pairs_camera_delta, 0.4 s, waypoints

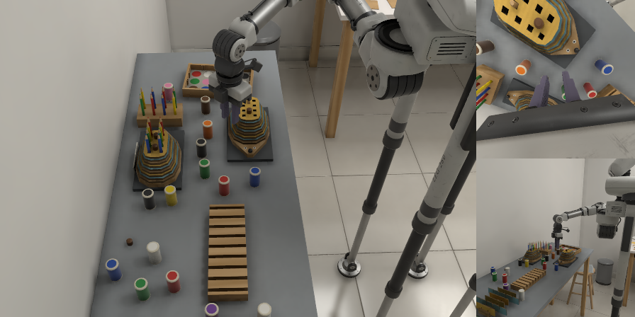R -22 -116 1347, 0 69 72, 75 48 -46, 26. Base. Camera 1032, 0 -69 -72

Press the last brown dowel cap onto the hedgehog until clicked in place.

position x=-92 y=+99 z=-73 rotation rx=+0.1 ry=+9.6 rz=+10.4 grip=+3 | base forward=+0 left=+0 turn_left=+0.0
